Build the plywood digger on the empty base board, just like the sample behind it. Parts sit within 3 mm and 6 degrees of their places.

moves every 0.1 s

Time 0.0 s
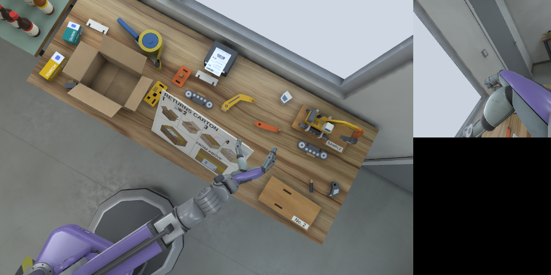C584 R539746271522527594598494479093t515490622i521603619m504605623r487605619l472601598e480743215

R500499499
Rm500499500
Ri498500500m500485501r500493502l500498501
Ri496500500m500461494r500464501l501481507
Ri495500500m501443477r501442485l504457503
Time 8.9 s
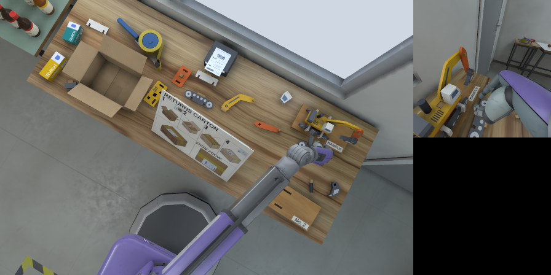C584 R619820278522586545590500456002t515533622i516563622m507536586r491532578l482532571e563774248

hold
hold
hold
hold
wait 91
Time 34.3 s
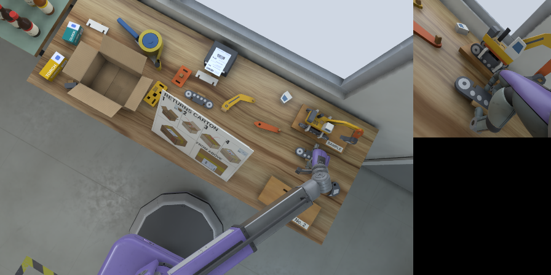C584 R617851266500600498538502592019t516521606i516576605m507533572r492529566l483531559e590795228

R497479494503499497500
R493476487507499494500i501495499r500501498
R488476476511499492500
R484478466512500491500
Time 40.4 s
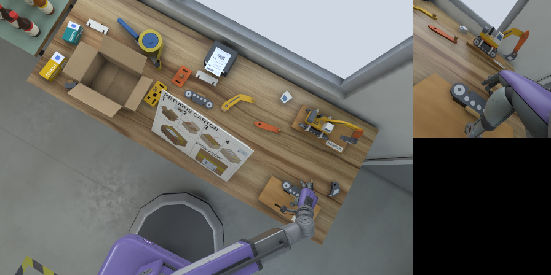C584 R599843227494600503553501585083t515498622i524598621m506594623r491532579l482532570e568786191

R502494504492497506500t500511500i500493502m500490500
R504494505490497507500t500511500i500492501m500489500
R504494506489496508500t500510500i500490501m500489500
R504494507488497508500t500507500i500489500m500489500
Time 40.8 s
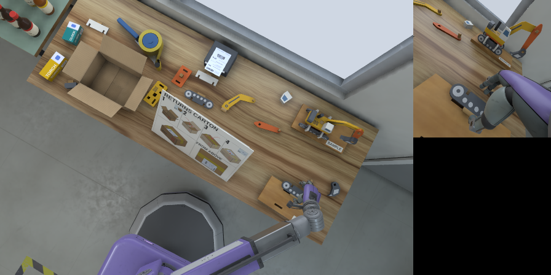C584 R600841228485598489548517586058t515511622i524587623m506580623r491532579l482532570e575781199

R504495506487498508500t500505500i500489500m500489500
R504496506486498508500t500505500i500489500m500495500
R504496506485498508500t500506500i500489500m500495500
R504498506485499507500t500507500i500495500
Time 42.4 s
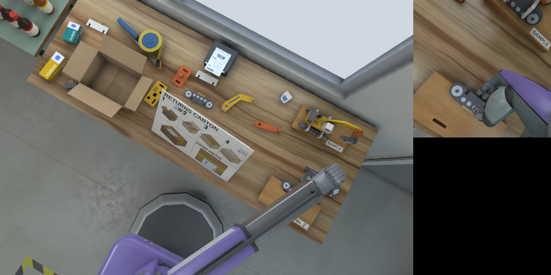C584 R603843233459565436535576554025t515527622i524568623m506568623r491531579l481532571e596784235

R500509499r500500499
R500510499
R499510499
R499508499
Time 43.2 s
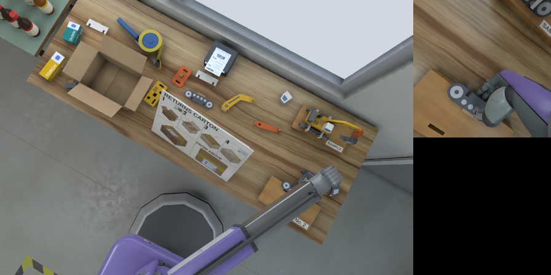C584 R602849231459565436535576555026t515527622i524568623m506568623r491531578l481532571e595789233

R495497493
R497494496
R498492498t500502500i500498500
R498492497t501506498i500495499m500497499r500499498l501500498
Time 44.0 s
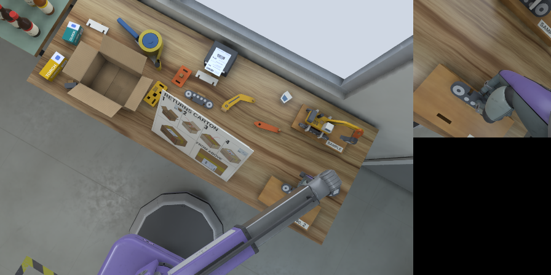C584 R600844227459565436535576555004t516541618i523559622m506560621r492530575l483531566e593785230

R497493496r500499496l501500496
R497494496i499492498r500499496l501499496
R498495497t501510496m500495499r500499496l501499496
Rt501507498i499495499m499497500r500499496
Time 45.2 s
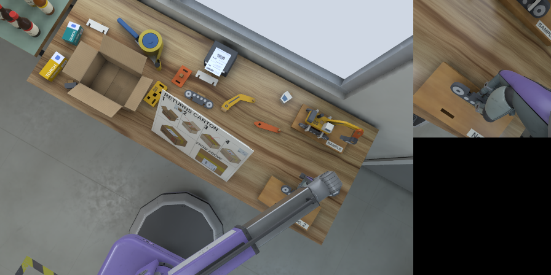C584 R599842226459565436535576555005t516539621i523559622m506560623r492529568l483531559e592783228

Rt501505498i500497499m500497499
hold
hold
R499493499
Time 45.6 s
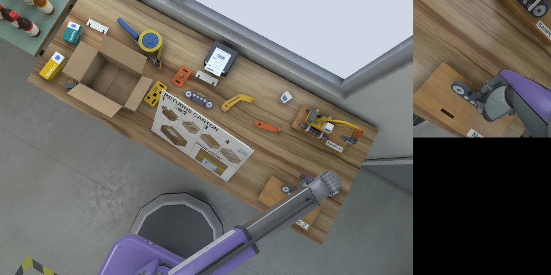C584 R599842226459565436535576555005t516539621i524559622m506560623r492529568l483531559e592783228

R499487499
R499484499
R499484500502500498500
R497485500508499495500
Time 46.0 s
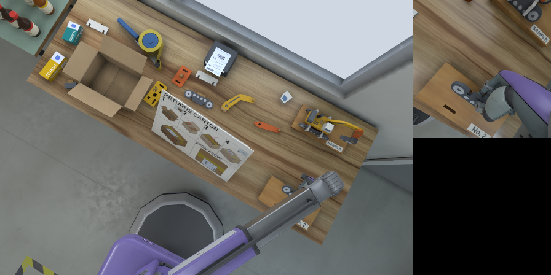C584 R599837226459566437536575555005t516539621i524559622m506560623r492529568l483531559e591778228

R494487499515498491500
R491490497520498488500
R488492498523499486500
R486495499524500484500
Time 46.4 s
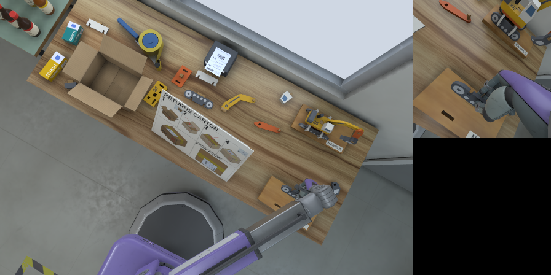C584 R596833227472585456544552573005t516539621i524559622m506560623r492529568l483531559e579772215

R485497498523501483500
R484501498522503483500
R485504499521504484500
R489506499517505487500
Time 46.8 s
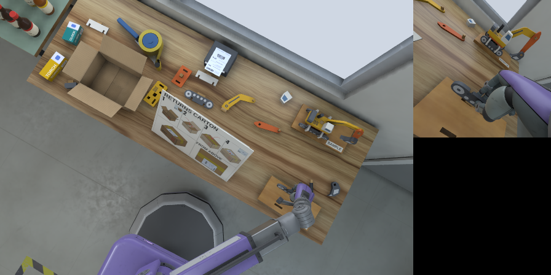C584 R591834228494599486555515582005t516539621i524559622m506559623r492529568l483531559e560775199

R492507499512504490500
R496506499507503494500
R498503499
hold
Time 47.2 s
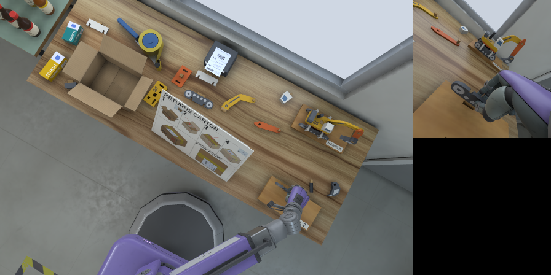C584 R589836228503600498559500581005t516539621i524559622m506559623r492529568l483531559e552779194

hold
R500500500
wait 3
R500500500500500499500
R500503499500499498500
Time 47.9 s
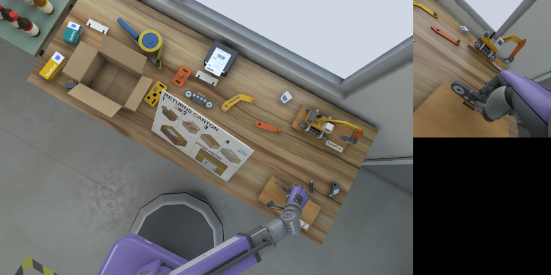C584 R589837228504600497559500581005t516539621i524559622m506559623r492529568l483531559e552780194

R499505499501498498500
R499505499501498498500
R500504500501499498500
R500503500
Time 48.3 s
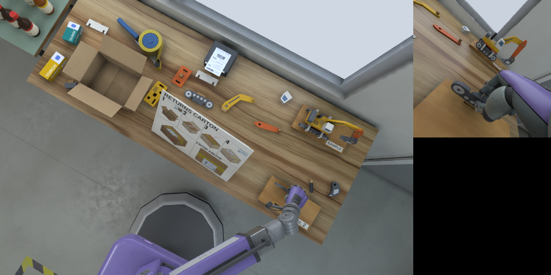C584 R589839228507600499557497582005t516539621i524559622m506559623r492529568l483531559e552782193

R499502500
R499503499
R500504499
R500505500
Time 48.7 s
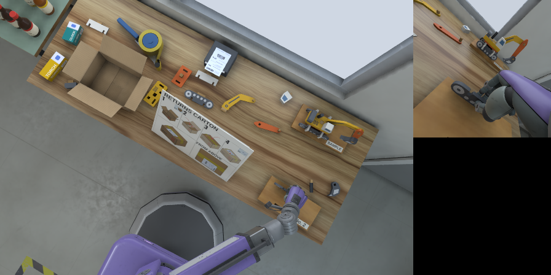C584 R589841227506600499557497582005t516539621i524559622m506559623r492529568l483531559e551784193

R500504500
R500503500
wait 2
R499500500
hold
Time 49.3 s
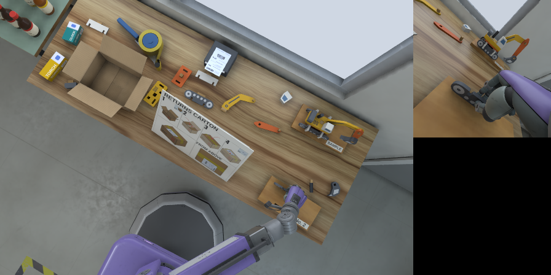C584 R589842228507600499557497582005t516539621i524559622m506559623r492529568l483531559e552785193

hold
Rm500497499
Rt500502500i500499500m500498500r500500499
Rt500499500i500501500m500501500r500500499l501500500
Rr499500500l500500499
R500500499i500501500m500501500r499500500l500500501
Rt500499500i500501500m500501500r501500500l500500501
Ri500501500m500502500r501500500
Rt500499500i500501500
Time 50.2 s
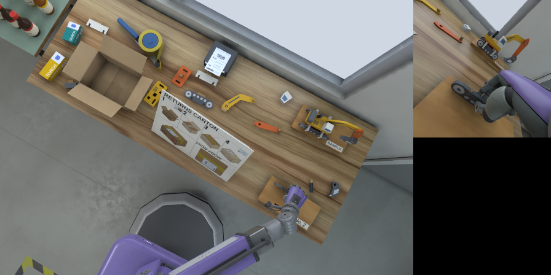C584 R589842228506600499557497582009t516537621i524561622m506562623r493529568l483531560e552785193

Rt500496501i500502501m500502500r499500503l500500502
Rt499495501i500503501r499502505
Rr499502505l499501508
Ri499500500r499501506l500501508
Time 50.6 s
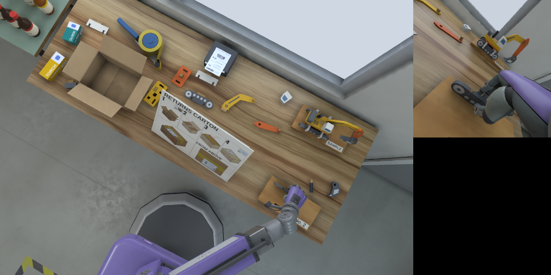C584 R589842227506600499557497582016t515533622i524564623m506563623r492531573l482531565e552785193

Rt500498500r500501503l500501504
Rr500500502l500501502
R500497500t500499500r500500502l500501502
R499492500
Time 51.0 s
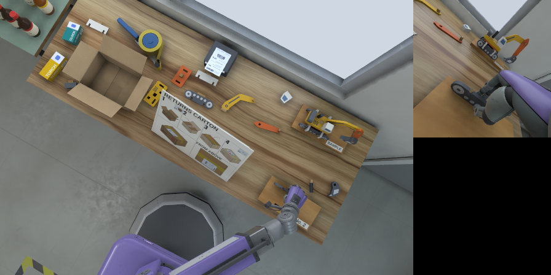C584 R589841228506600499557497582017t515532622i523563623m506563623r491531577l482532568e552785193

R499485500i500501500l500501502
R498479500500501501500l500501502
R498477500500505501500
R498477500499513501500l500500501
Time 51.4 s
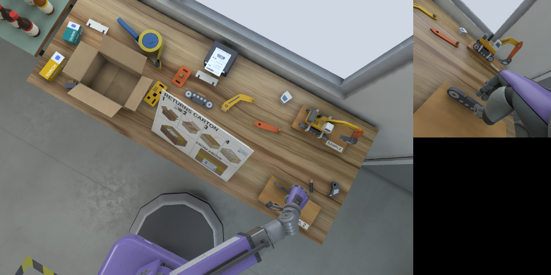C584 R589833228505600498561498579017t515532622i523564623m506563623r491531578l482533570e550778193

R498477500499521500500
R498479499500525498500
R498481499502527495500
R501482500504525493500
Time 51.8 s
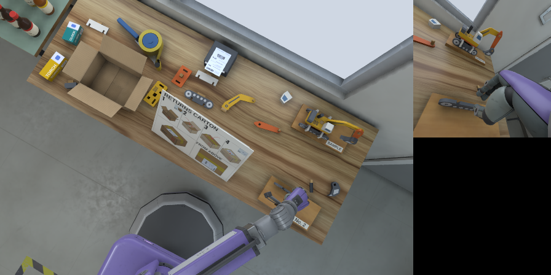C584 R588825227508600497585494553017t515532622i523564623m506563623r491531578l482532570e542772198

R504483502506523491500
R510485504508523490500
R513485505511523489500
R514484506514522489500
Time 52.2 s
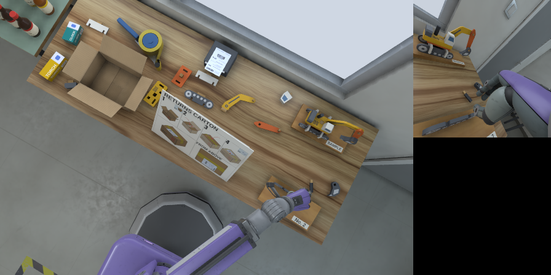C584 R593818229522597505595477521017t515532622i523564623m506563623r491531578l482532570e536771203

R513483505516521489500
R512483503517520489500
R511482501519520490500
R508481500520520491500
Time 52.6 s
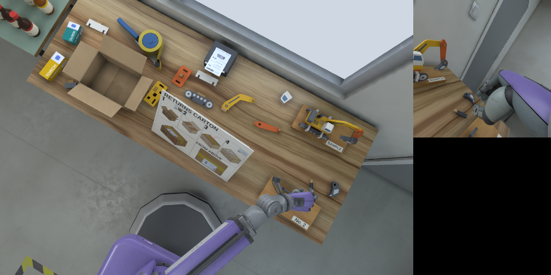C584 R598811231539590520592463486017t515532622i523564623m506563623r491531578l482532570e534772206

R505481499520520492500
R502481497519521494500
R499480495519522497500
R495480492518523499500
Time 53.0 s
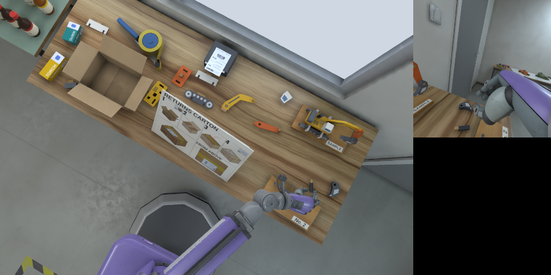C584 R599802230553580529579466450017t515532622i523564623m506563623r491531578l482532570e531770210

R492480489516523502500
R488480488514523506500
R484480486512524509500
R481480484511523512500
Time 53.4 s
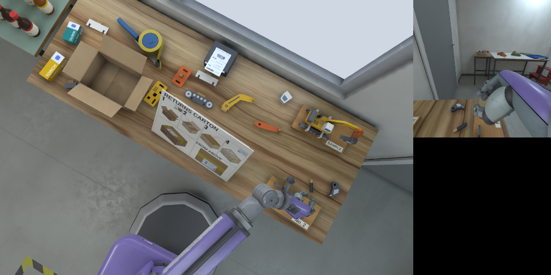C584 R594794224556579526559485421017t515532622i523564623m506563623r491531578l482532570e529761214

R479480483511521514500
R477480482510519516500
R479481484509517516500
R484481487508515513500
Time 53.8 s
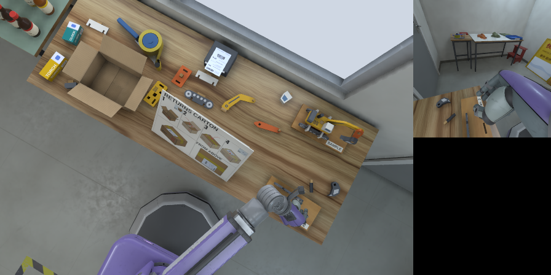C584 R585786217546586525537507407017t515532622i523564623m506563623r491531578l482532570e530746213

R491483491507514509500
R496485494505512504500
R498488496504509501500
hold
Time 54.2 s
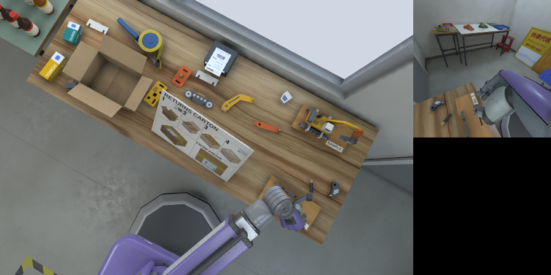C584 R583780215545586524522515404017t515532622i523564623m506563623r491531578l482532570e532739213

hold
R500499500
hold
hold
Rt499498501i500503501m500499499
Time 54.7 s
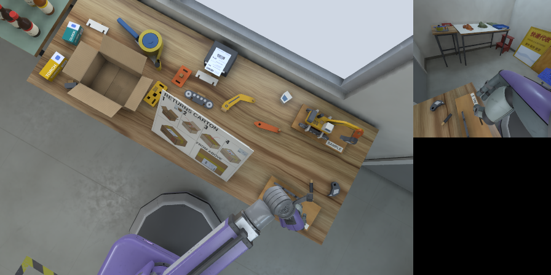C584 R583780215545586524522515404017t515531622i523564623m506563623r491531578l482532570e532738213

Rt499488503i499515501m499492495
Rt499473503i496528499m499483486
Rt500468500i493533495m500477471
Rt501471498i494524495m500482472
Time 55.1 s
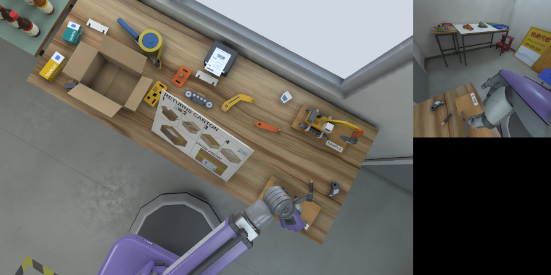C584 R583780215545586524522515404051t515503625i518596621m505542601r491531578l482532570e532738213

Rt501482497i498513496m501493483
Ri498505498m501497494
Rt500497499m500499496
Ri499500500
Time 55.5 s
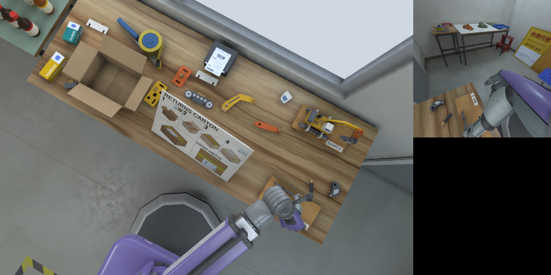C584 R583780215545586524522515404065t515490622i516604618m506537589r491531578l482532570e532738213

B500502500
B502507500
B503515500
B505522500
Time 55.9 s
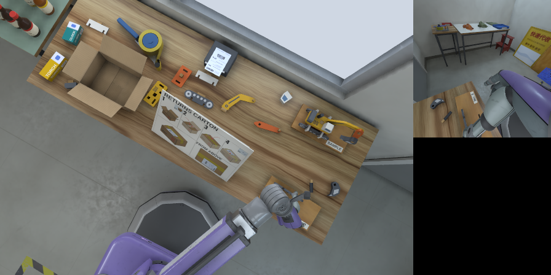C584 R580780218545586524522516404065t515490622i516603619m506537587r491531578l482532570e530738215

B506529500
B507535501
B508541501
B510547501
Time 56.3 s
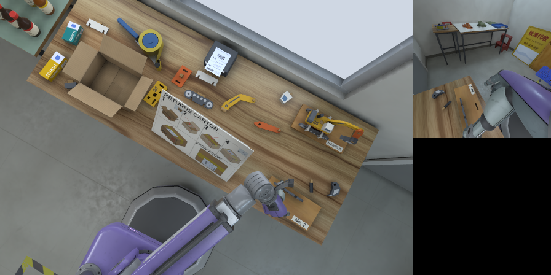C584 R567780228545586524522515404065t515490622i516603619m506537587r491531578l482532570e518738225

B511552500
B512557500
B512561501
B513564501
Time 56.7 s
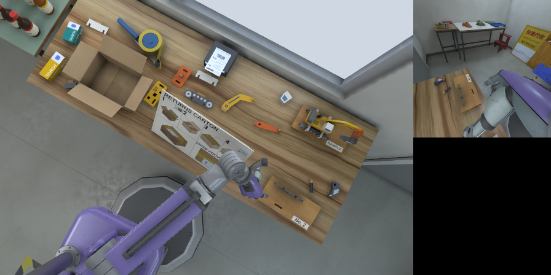C584 R546780244545586524522515404065t515490622i516603619m506537587r491531578l482532570e498738240

B514567501
B515570501
R499500500 B515572501
B515572500
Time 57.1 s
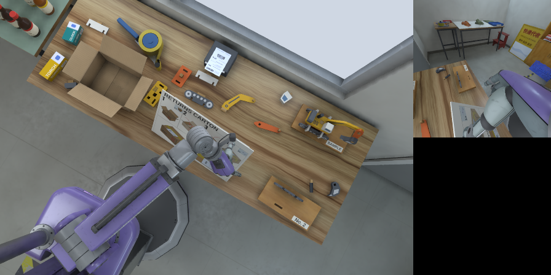C584 R522780263545586524522515404065t515490622i516603619m506537587r491531578l482532570e474738259

B515572500
B514571501
B514570501
B514568501
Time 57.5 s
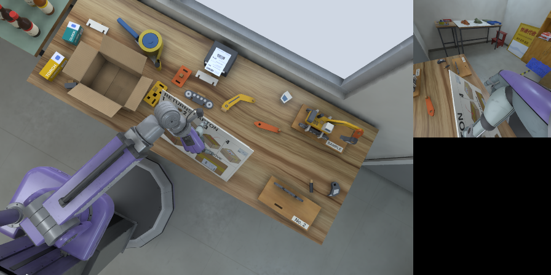C584 R497780282545586524523515404065t515490622i516603619m506537587r491531578l482532570e450738278

B514566501
B513562501
B512558500
B511553500
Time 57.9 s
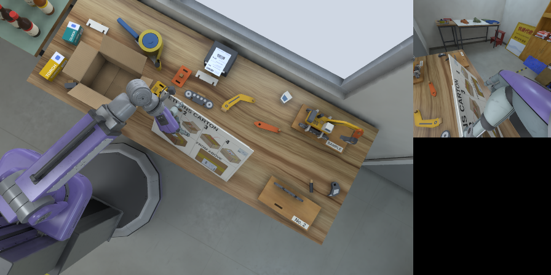C584 R476780299545586524523515404065t515490622i516603619m506537587r491531578l482532570e428738295

B510548501
B508542501
B507536500
B506531500
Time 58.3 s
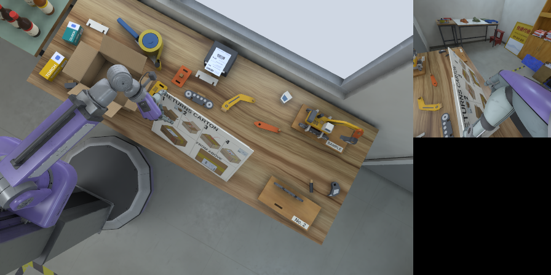C584 R462780310545586524523515404065t515490622i516603619m506537587r491531578l482532570e412738306

B505524500
B504517500
B502510500
hold
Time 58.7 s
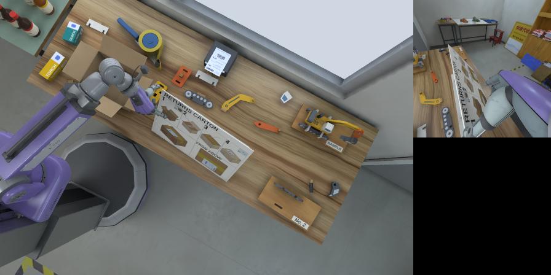C584 R456780314545586524523515404065t515490622i516603619m506537587r491531578l482532570e406738311

hold
hold
hold
hold
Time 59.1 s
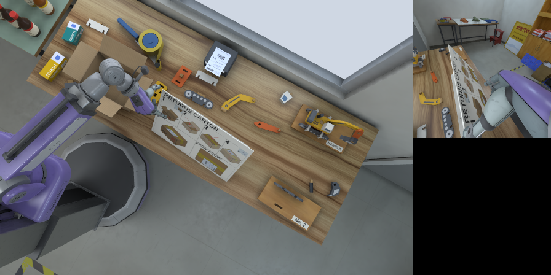C584 R457780314545586524523515404065t515490622i516603619m506537587r491531578l482532570e406738311

R505501504499500500500t500503500i500498501
R512503511498501500500t500506500i500495502
R521502521497502499500t500509500i499492502
R527501528497503498500t500510500i499490503
